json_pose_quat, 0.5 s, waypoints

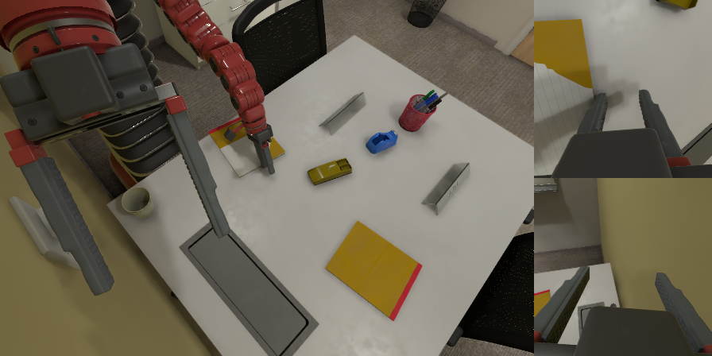R 865 -232 602, 79 -24 -57, -28 -96 1, 80. L 640 132 26, 50 -10 -86, 85 -16 51, 38. Camera 958 -223 825, -32 36 -88, 69 72 4
{"right": {"position": [0.865, -0.232, 0.602], "rotation": [0.070, 0.877, -0.123, 0.459], "gripper": 0.080}, "left": {"position": [0.640, 0.132, 0.026], "rotation": [0.203, 0.744, 0.615, 0.167], "gripper": 0.038}}

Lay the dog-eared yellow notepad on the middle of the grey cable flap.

{"right": {"position": [0.864, -0.231, 0.602]}, "left": {"position": [0.586, 0.143, 0.032], "rotation": [0.196, 0.745, 0.616, 0.162], "gripper": 0.040}}
